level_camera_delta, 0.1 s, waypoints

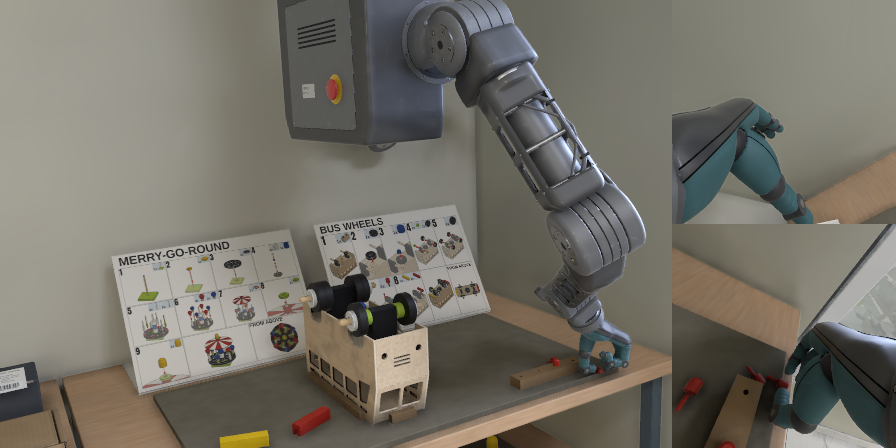R 487 576 1271, -4 99 11, 94 0 33, 10, tips 18 29 107, 18 65 107, 6 44 75, -10 40 66. L 406 37 1625, 0 100 0, -89 0 -45, 96, tips 15 12 123, 21 -106 124, 4 -106 125, -13 -107 122. Base. Camera 589, -1 19 98, 100 6 0

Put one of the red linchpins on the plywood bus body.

R500504501t500500500i500500500m499500500r500500500 L500501500 B500500500
